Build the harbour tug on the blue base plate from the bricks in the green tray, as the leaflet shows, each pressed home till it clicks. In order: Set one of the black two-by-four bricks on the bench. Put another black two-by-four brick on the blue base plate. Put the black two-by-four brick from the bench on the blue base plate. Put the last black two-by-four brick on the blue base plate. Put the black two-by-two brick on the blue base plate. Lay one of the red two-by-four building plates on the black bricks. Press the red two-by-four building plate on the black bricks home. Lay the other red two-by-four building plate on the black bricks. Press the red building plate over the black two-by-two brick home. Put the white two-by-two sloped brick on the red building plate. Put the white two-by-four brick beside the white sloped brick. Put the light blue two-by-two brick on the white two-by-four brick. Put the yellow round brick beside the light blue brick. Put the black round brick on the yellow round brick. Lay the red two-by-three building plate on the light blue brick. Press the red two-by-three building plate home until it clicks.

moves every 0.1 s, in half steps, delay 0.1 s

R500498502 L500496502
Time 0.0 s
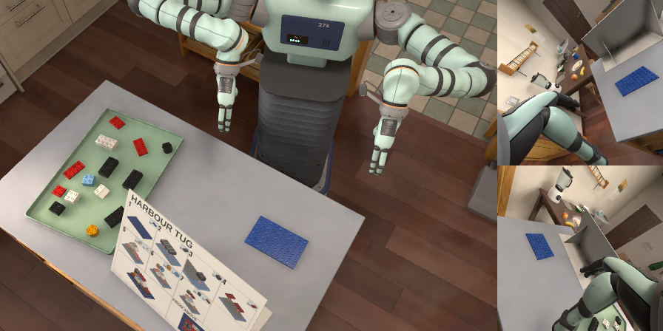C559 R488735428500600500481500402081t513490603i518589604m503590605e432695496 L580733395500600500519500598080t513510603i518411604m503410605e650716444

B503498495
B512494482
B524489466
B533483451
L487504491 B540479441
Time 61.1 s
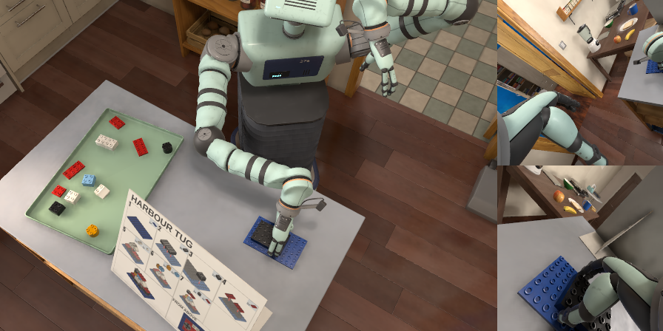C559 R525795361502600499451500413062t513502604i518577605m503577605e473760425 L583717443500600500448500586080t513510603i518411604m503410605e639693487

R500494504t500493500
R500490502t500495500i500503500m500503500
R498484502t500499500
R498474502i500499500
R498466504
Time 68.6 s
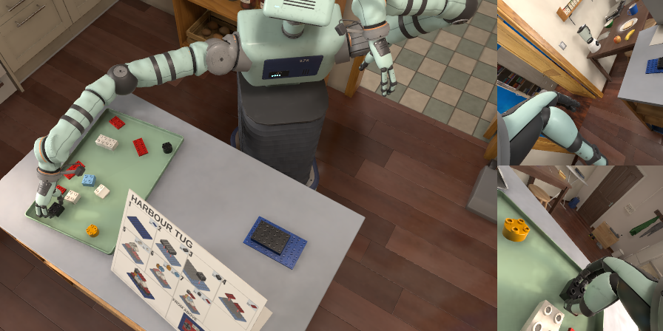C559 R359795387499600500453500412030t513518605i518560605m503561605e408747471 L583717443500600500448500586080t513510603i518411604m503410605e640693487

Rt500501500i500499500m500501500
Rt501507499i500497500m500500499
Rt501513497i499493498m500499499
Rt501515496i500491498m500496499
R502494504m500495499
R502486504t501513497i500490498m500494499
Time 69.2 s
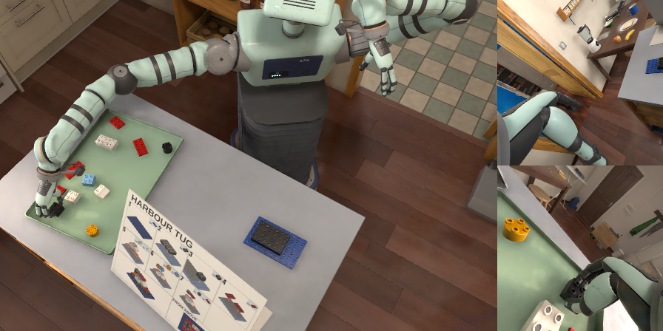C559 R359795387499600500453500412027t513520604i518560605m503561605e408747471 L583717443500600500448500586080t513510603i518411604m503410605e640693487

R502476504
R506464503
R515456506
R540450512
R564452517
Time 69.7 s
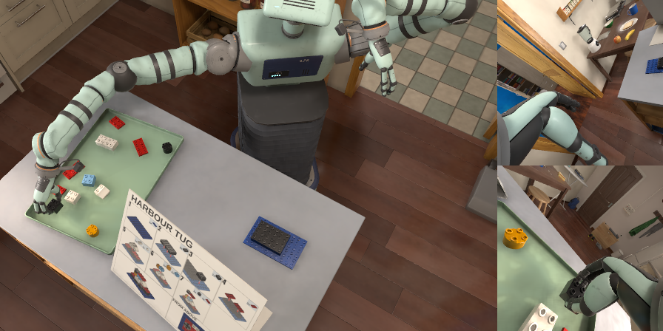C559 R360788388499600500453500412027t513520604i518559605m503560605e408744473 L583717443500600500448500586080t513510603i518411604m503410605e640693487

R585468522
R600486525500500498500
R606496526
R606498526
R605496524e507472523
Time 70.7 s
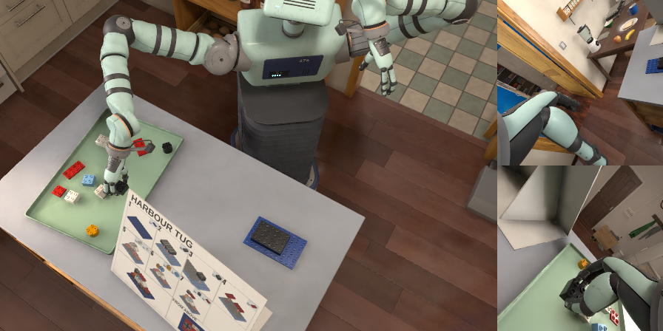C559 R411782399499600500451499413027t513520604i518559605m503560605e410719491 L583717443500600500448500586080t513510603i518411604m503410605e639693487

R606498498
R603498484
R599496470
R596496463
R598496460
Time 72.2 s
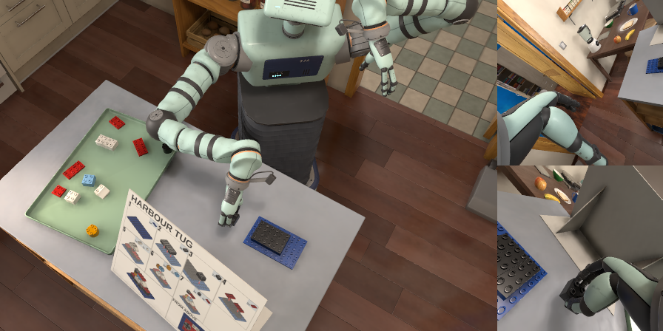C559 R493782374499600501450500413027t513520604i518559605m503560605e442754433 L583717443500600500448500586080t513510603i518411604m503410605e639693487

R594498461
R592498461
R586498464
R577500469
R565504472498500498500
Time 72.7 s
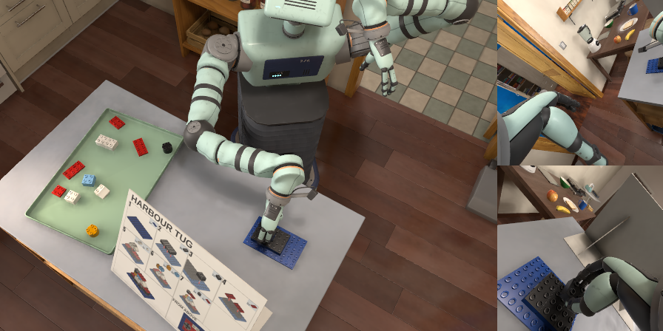C559 R519782363499600501450500413027t513520604i518559605m503560605e470753424 L583717443500600500448500586080t513510603i518411604m503410605e639693487

R552508478
R538512483
R521516490
R509518495
hold
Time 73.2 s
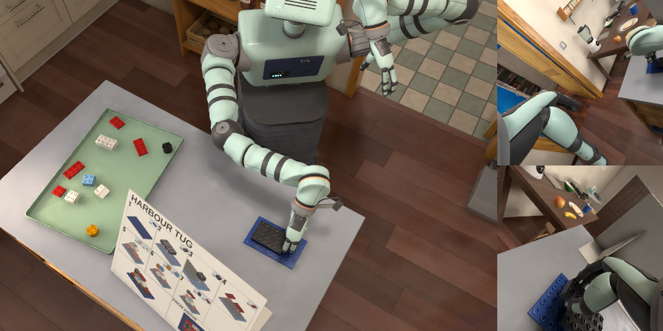C559 R533785357499600501450500413027t513520604i518559605m503560605e487752424 L584717443500600500448500586080t513510603i518411604m503410605e639693487

hold
R496498502
hold
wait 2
R496498502
R494498503
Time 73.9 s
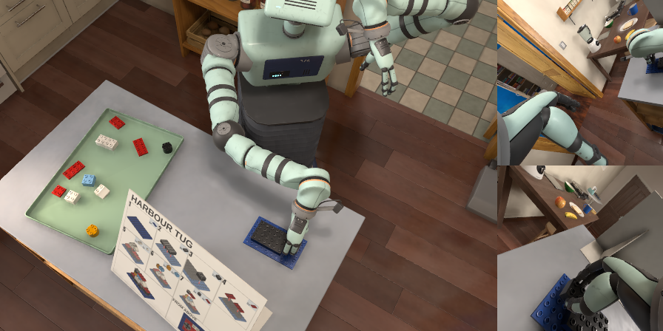C559 R533786356500600500450500413027t513520604i518559605m503560605e487753425 L584717443500600500448500586080t513510603i518411604m503410605e639693487

R495498505
hold
hold
hold
R496504504t501520494i499486496m501493498
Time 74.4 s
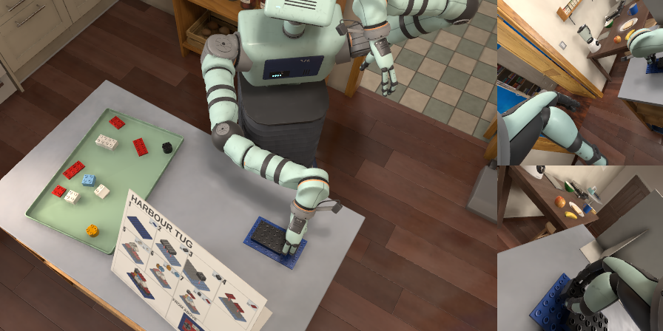C559 R532787356500600500450500413027t513520604i518559605m503560605e487754425 L583717443500600500448500586080t513510603i518411604m503410605e639693487

R495514507500502502500t502526491i499482494m501491497
R496518504
R498518504498500502500t503527491i499482494m500490497
R498514504498500502500
R498510504
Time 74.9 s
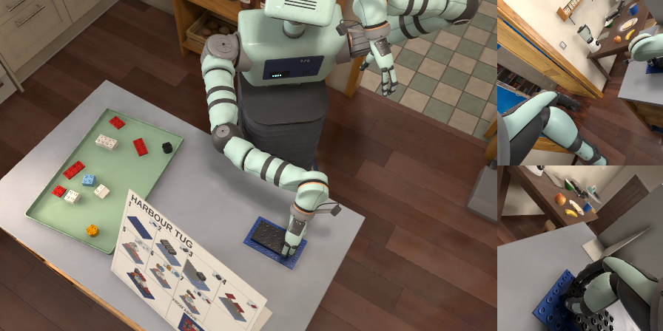C559 R532791357498600500450499413026t512520604i518558605m504559605e486756425 L583717443500600500448500586080t513510603i518411604m503410605e639693487

R496504504
R495500505
R495498505
hold
hold
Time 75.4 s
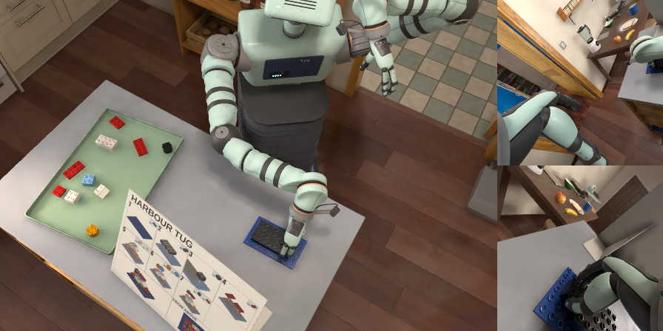C559 R531793357498600500450499414026t512520604i517558605m503559605e486757425 L583717443500600500448500586080t513510603i518411604m503410605e639693487

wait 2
R496498502502500500500
R496500502
R498502502
R498506504
R498508504
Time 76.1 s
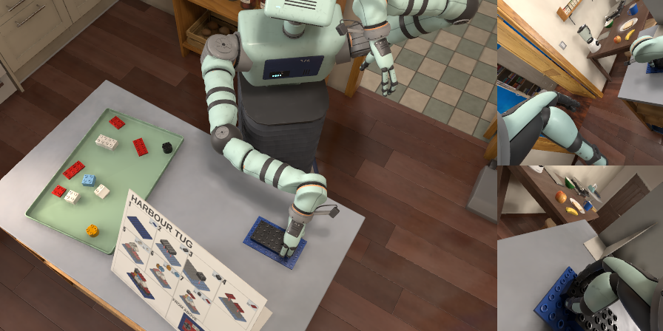C559 R531794357498600501450499414026t512520604i517558605m503559605e486757425 L583717443500600500448500586080t513510603i518411604m503410605e639693487

R498510502
R498514502
R498514502
R498514502
hold
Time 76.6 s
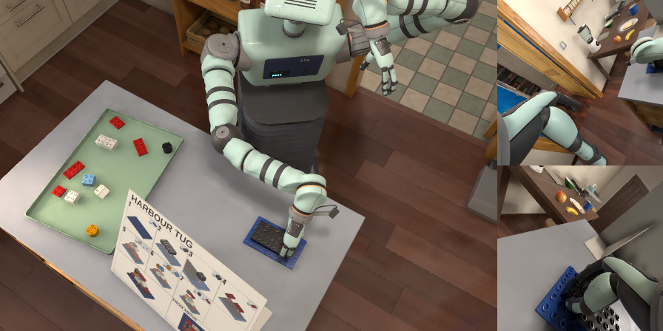C559 R531795357498600500450499414026t512520604i517558605m503559605e486758425 L584717444500600500448500586080t513510603i518411604m503410605e639693487

hold
R498510502t501514497i500491498m500495499
R498504502t500501500i500500501m500499500
R498500504t500499500i500501500m500501500
R498496504t500499500i500502500m500502500
Rt500498500m500502500
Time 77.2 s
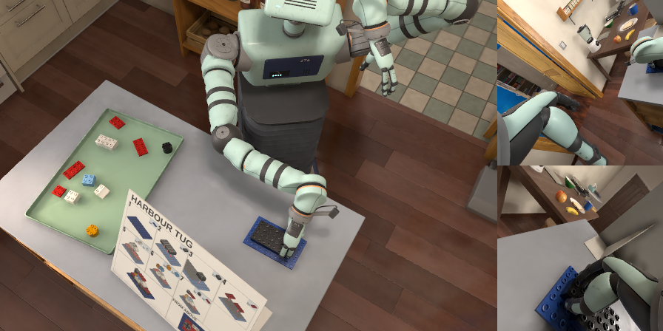C559 R531795357498600501450499414029t512519605i517560606m503560605e486758425 L583717443500600500448500586080t513510603i518411604m503410605e639693487

R498494504t500498500i500503500m500503500
R498488504t500493500i500506500m500505500
R498482504t500495500i500505500m500504500
R498474502i500502500
R498466502t501500500
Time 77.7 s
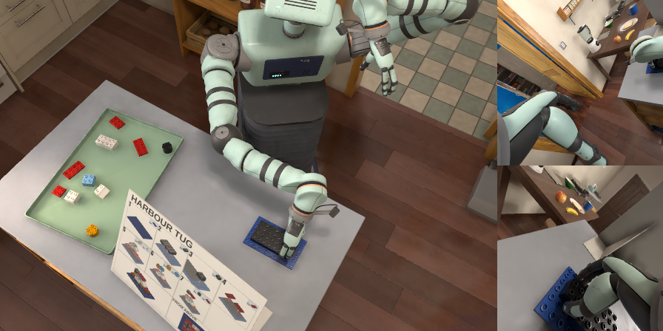C559 R531793357498600501450499414039t512513605i517565605m503565605e486757425 L583717443500600500448500586080t513510603i518411604m503410605e639693487

R498462504
R498464504
R498478502
hold
hold
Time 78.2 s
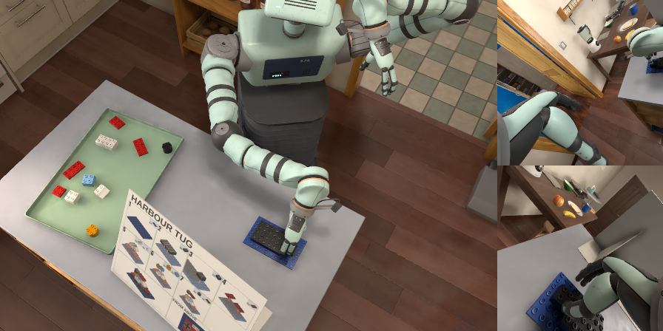C559 R531785357498600501450500414040t513513605i517565605m503566605e486753424 L583717443500600500448500586080t513510603i518411604m503410605e639693487

Ri500501500
R498496504t500497500i500504501m500496499
Rt500490501i499512501m500483490
Rt500482500i497519500m501473473
Rt500480499i496518498m502476464
Rt500485497i496513497m502487471
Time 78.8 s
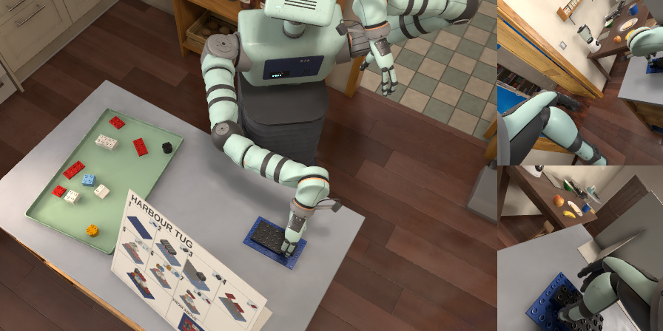C559 R531785357498600501450499414049t513501606i516581606m504544588e486753424 L583717443500600500448500586080t513510603i518411604m503410605e639693487

Rt500492498m501496482
Ri499503499
Rm500500496
R495498505t500504501i500497501
R479498512500502500500t500508500i500492501
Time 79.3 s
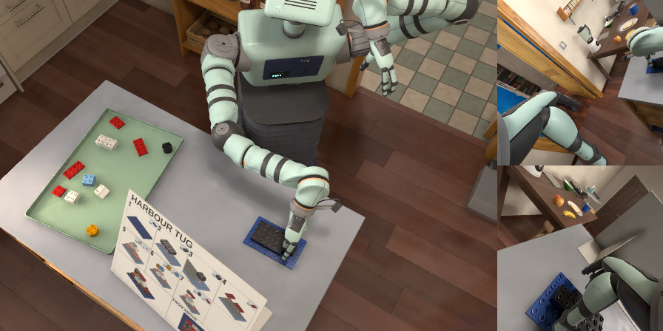C559 R531785357498600501450499414060t513490603i513589604m505536563e486753424 L583717443500600500448500586080t513510603i518411604m503410605e639693487

R462496521500506500500t500511496i500489497
R441496529500508500500t500513490i500488492
R422498537500510500500t500512487i500488486
R410496543502512498500t500511490i500490490
R407496545502512500500t500502499i500499500m500500499
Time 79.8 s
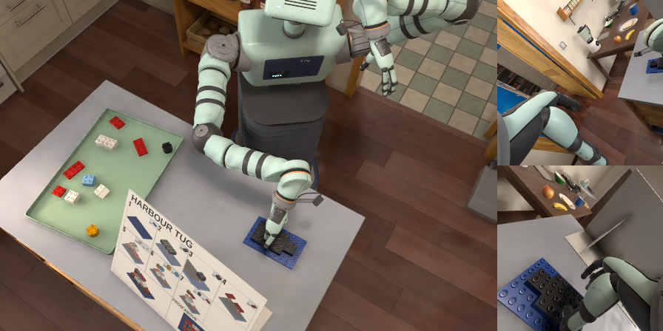C559 R517785363498600500444499417034t513507594i513570595m505537563e472756424 L583717443500600500448500586080t513510603i518411604m503410605e639693487

R405496545502512500500t500507499i501494500m500500498
R405496545502512500500t500502498i500498498m500500499
R405498545502512500500t500504498i501496497
R405498545502514500500t500508498i501493497m500500498
R405496545502514500500t500499499i500501499m500500501
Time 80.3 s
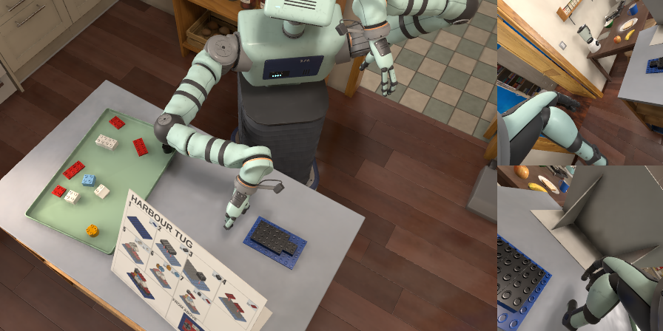C559 R491785375499600499435499424025t513514591i513565592m505537561e446754431 L583717443500600500448500586080t513510603i518411604m503410605e639693487

R405496545502512502500
R407496545502512502500
R407496545502514500500
R405496545502514500500
R405496545502512500500e442486569
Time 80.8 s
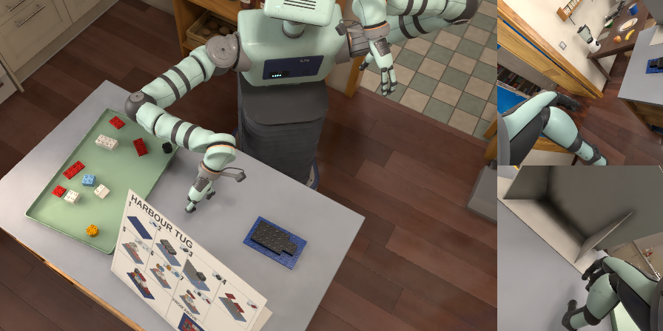C559 R465785387499600500427499432026t513513590i513566591m505537562e424749446 L583717443500600500448500586080t513510603i518411604m503410605e639693487

R405498545502512500500
R407498545502512500500
R407496545500512500500
R407496545500514500500
R407494545500514500500
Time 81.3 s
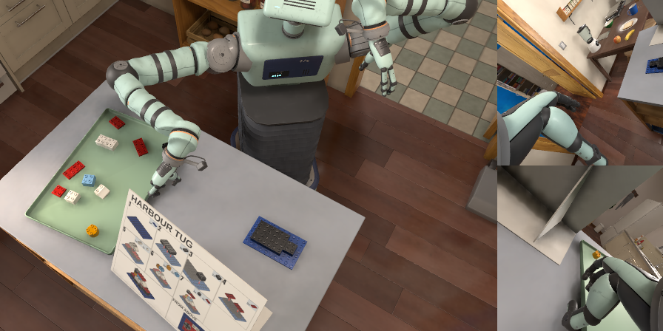C559 R439786399500600500420500441026t513513590i513566591m505537562e410741468 L583717443500600500448500586080t513510603i518411604m503410605e639693487

R409494545500512502500
R409496545502512502500
R407496545502512500500
R407496545500512500500
R409496545498512500500
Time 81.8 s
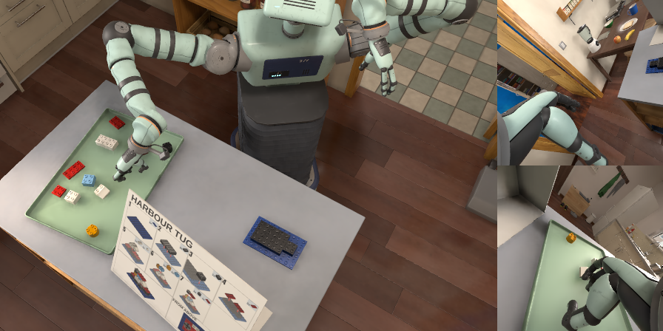C559 R413785411500600501413500450026t513513590i513566591m505537562e409723489 L583717443500600500448500586080t513510603i518411604m503410605e639693487

R409496545500512500500
R409496545500512500500
R411496545500512500500
R414496542500512502500e503494522
R426500537500510502500
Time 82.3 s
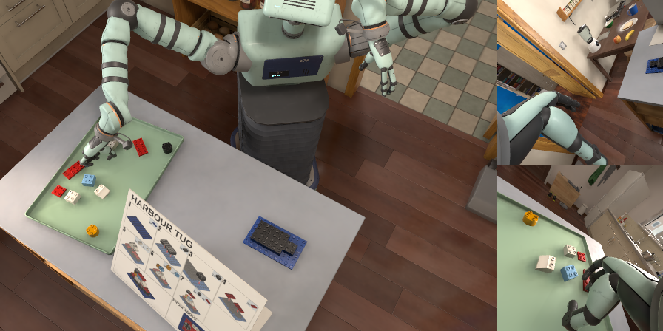C559 R387786422501600500408501460026t513513590i513566591m505537562e413713500 L583717443500600500448500586080t513510603i518411604m503410605e639693487

R437506531500508500500
R453514526500508500500
R466520520498506502500
R481520512
R493516505
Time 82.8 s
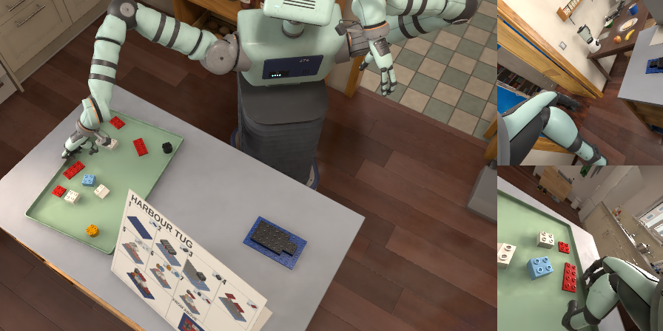C559 R373790429500600500406500467026t513513590i513566591m505537562e413713502 L583717443500600500448500586080t513510603i518411604m503410605e639693487

R500510504
hold
R502496502
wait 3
R502494502
R504494502
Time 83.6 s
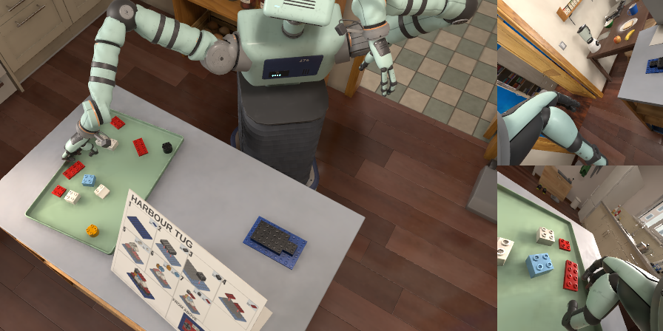C559 R372792429500600500406500467026t513513590i513566591m505537562e413714502 L583717443500600500448500586080t513510603i518411604m503410605e639693487

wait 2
R502496502
hold
R502502502
R504512498502502500500
R505520495
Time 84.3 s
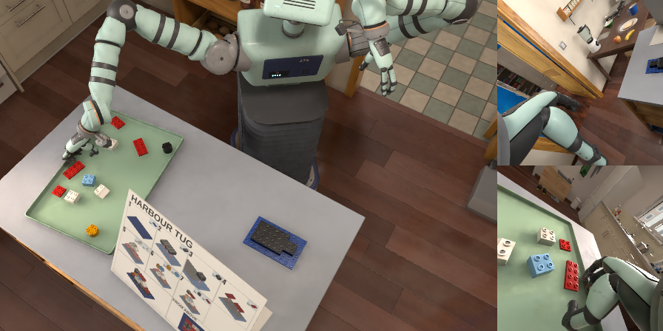C559 R373792429500600500406500467026t513513590i513566591m505537562e413714501 L583717443500600500448500586080t513510603i518411604m503410605e639693487

R504522498500500500500
R504518500
R502510502
R504504504
R509500505
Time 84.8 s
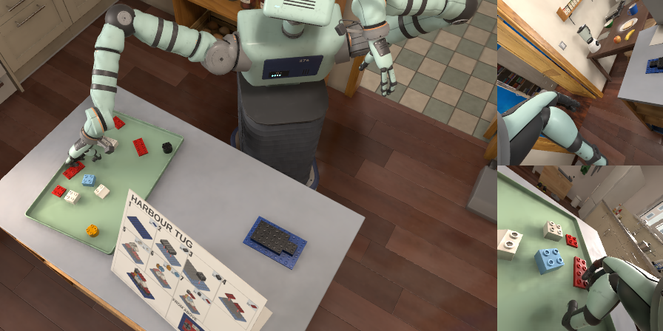C559 R373798428500600500405500467026t513513590i513566591m505537562e411716499 L583717443500600500448500586080t513510603i518411604m503410605e639693487

R515498506
R519496508
R523496509
R528496513
R532496512
